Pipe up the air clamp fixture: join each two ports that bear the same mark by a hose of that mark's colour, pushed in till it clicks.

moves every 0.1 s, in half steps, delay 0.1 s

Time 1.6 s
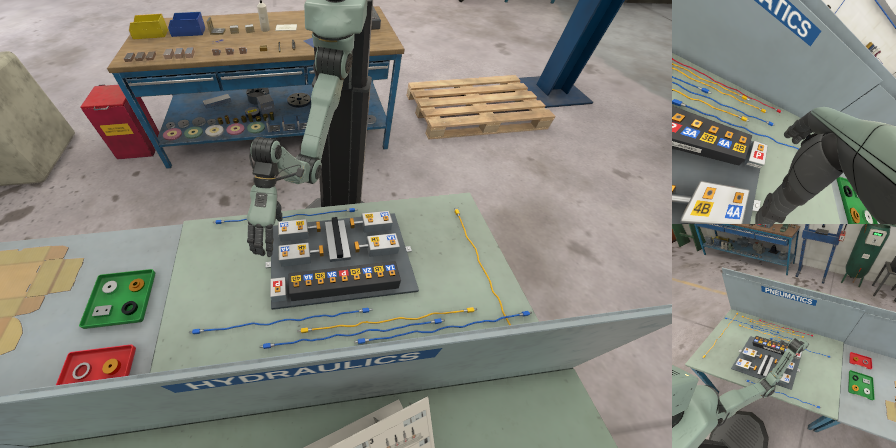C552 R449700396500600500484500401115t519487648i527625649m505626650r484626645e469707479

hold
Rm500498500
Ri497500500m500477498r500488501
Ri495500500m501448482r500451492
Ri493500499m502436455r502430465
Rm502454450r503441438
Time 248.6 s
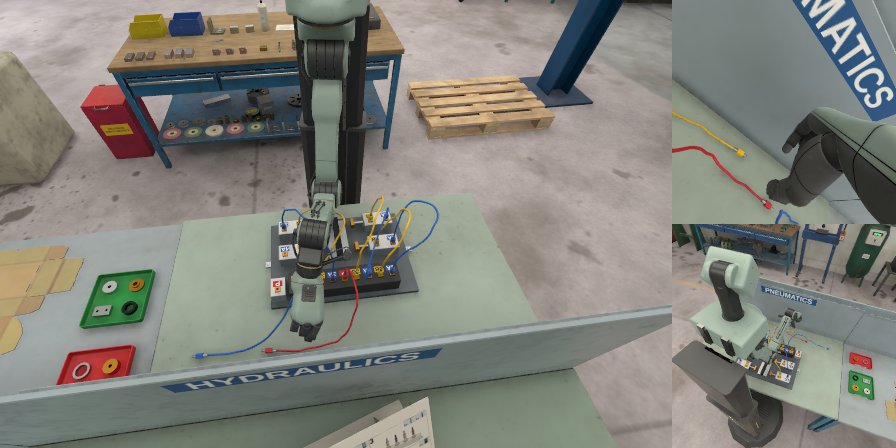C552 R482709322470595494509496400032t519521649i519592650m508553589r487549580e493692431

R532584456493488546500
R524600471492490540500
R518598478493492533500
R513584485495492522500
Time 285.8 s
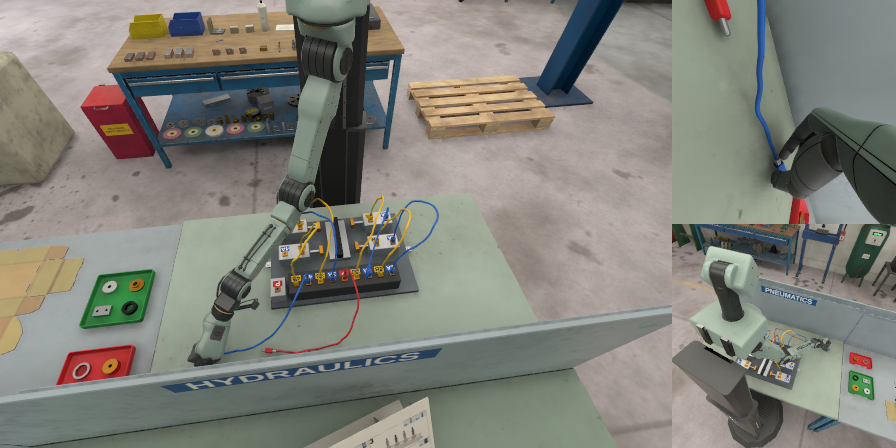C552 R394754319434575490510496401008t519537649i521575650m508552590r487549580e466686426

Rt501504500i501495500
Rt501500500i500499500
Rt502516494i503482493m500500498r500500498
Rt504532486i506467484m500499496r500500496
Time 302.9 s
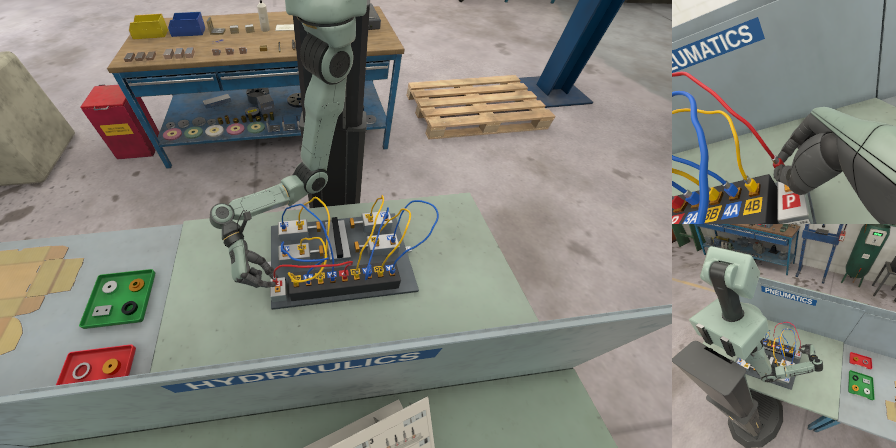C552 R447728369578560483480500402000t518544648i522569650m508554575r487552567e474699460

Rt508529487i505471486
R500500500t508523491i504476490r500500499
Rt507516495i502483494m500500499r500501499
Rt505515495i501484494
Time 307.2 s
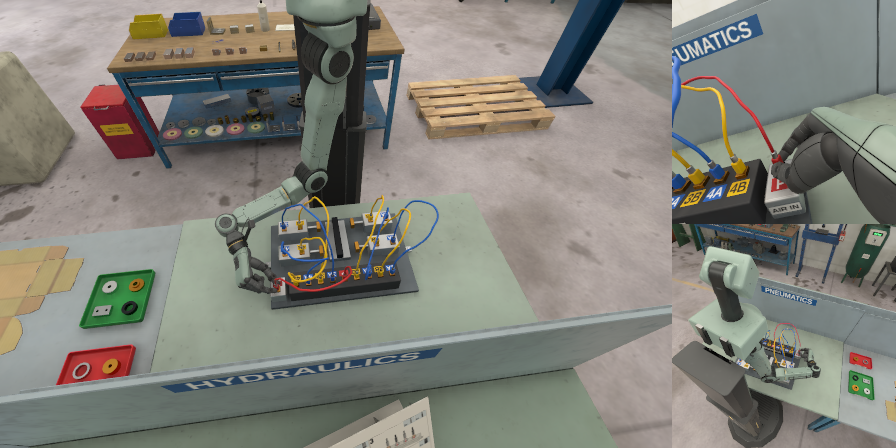C552 R446738370578558478479491403000t524546647i522572650m509554576r487552567e474699460

R509520505
hold
hold
R509518505
R506510502
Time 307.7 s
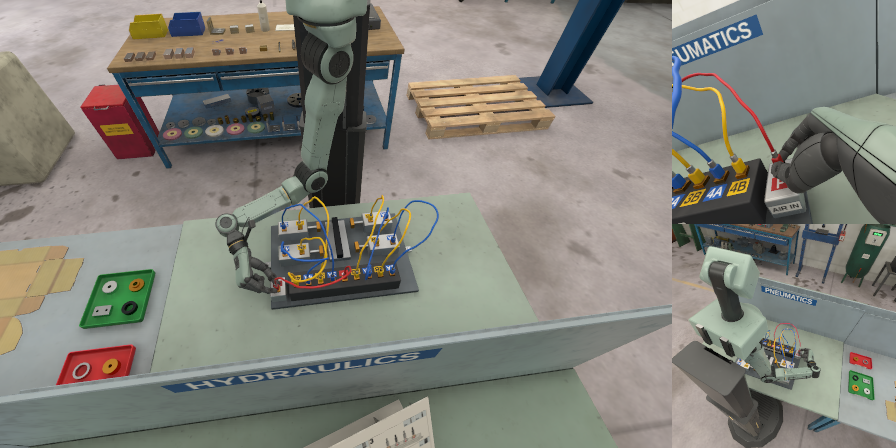C552 R446738370578558477479490403000t525547647i522572650m509554576r487552567e475699460

R500500500
R500498500
R500496500
R499496502
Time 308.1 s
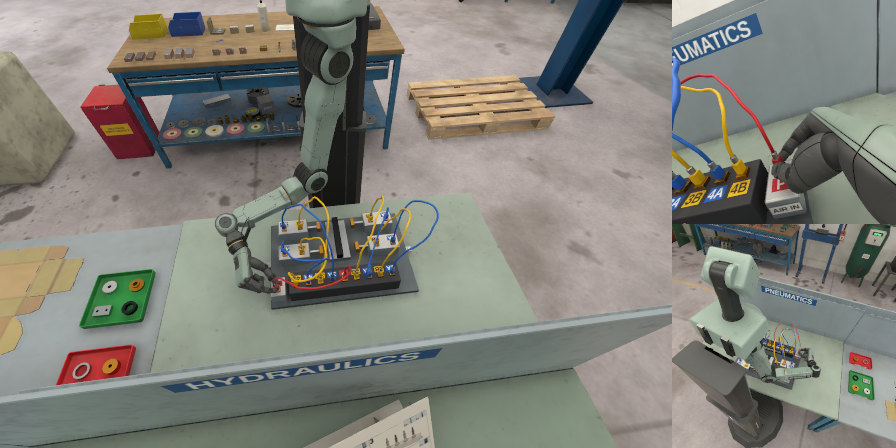C552 R446738370579558478479492403000t523546647i522572650m509554576r487552567e475699460

Rt502530486i506466484
Rt503533484i507463482
hold
Rt502526489i505471488
R499500502t501509497i502490497
Rt500499500i501500500
R496498502i500501500
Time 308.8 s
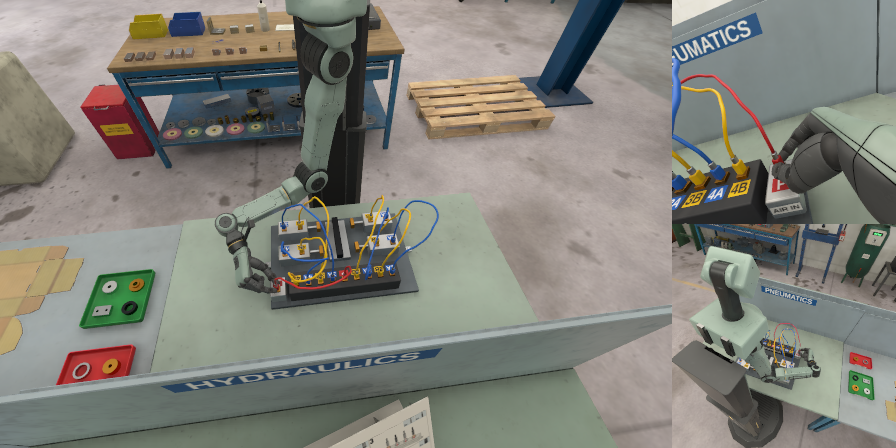C552 R446738370579558478479492403000t523545648i522573650m509554576r487552567e475699460

R493494502t500499500
R486486504i500500499
R479480506t500498499i499502499
R475476508t499491500i499506499m500498503r500499503
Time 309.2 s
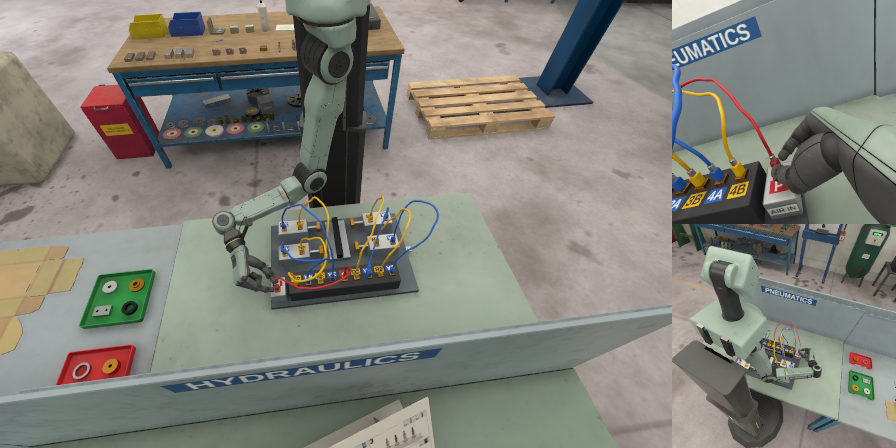C552 R443735371578558478479492403002t523544647i521575650m509554576r487552567e473698460

R471472507t498487501i498510500m500499504r500499506
R456460503t498485501i499511500m500499509r500499506
R442450498t498486501i499511500m500499509r500499507
R431444489t499489501i500509501m499500507r500499506
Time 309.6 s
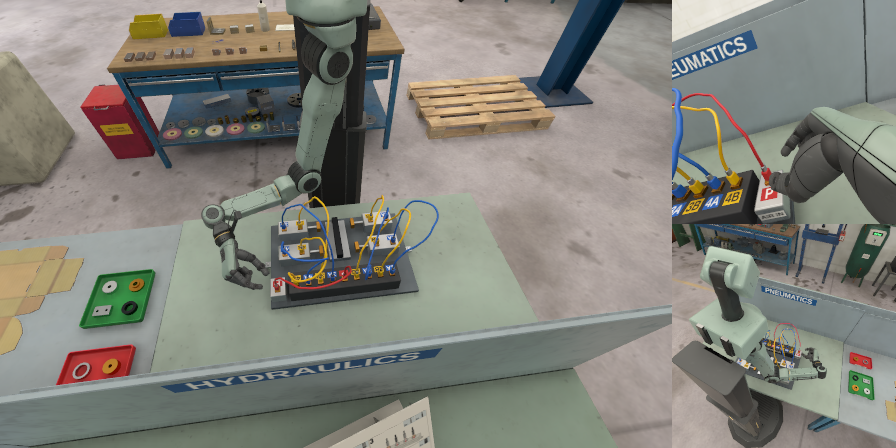C552 R433726372578558478479492403023t520527648i520587649m509552585r487550574e466696457

R426442483i499505500m499500505r500498505
R433448483i500501500r500499503
R446458486t500499500
R462470489
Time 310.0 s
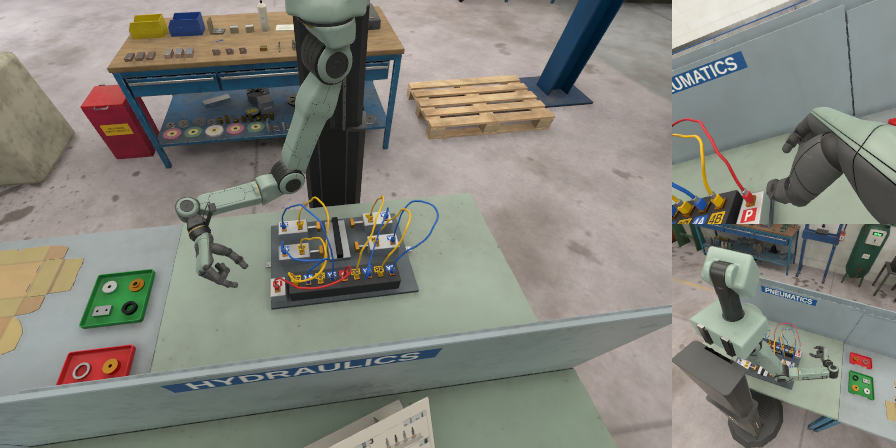C552 R419715368579558479479492402032t520521649i520592650m508552589r487548580e453691451

R475480492
hold
R498498499
R500500500
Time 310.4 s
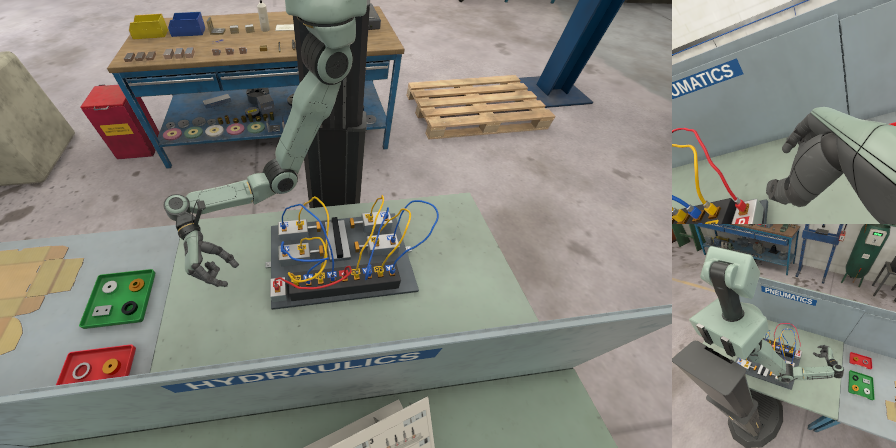C552 R415712367579558479479492402032t520521649i520592650m508552589r487549580e449689450

hold
hold
hold
hold
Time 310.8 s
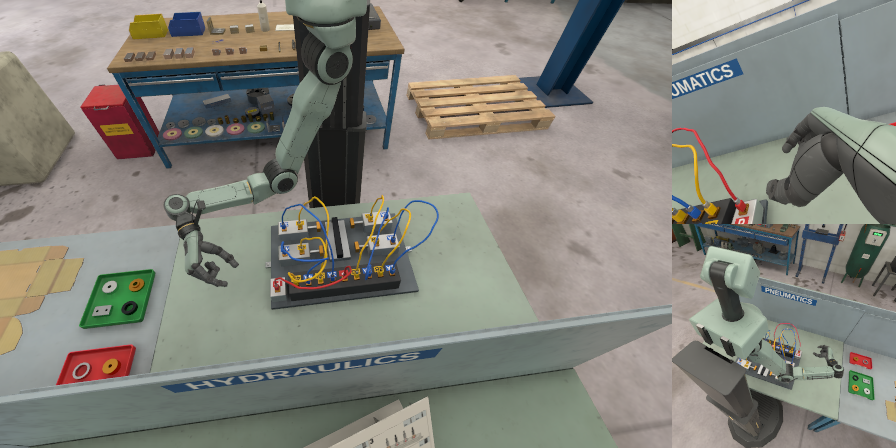C552 R415712367579558479479492402032t520521649i520592650m508552589r487549580e449689450

hold
hold
hold
hold
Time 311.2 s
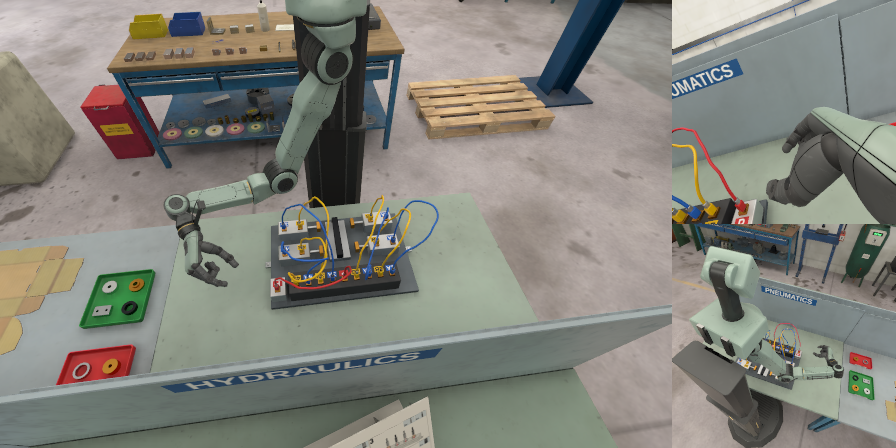C552 R415712367579558479479492402032t520521649i520592650m508552589r487549580e449689450

done
